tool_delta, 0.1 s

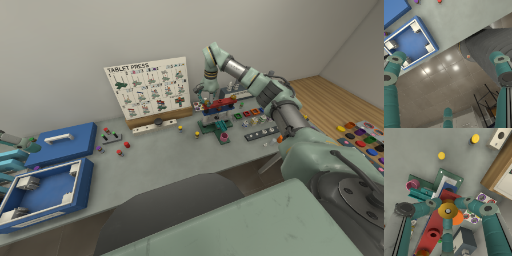R 84 455 544, 0 100 -1, -21 0 98, 27, tips 0 -20 146, 18 11 146, -20 11 147. L -407 231 108, 0 100 0, 95 0 31, 142, tips 0 82 147, 71 -41 147, -71 -41 147. Base. Camera 682, 0 78 63, 100 0 0

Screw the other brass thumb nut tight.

R500500499500500493501t500498500i502501500m498501500 L500500500500500500500 B500500500
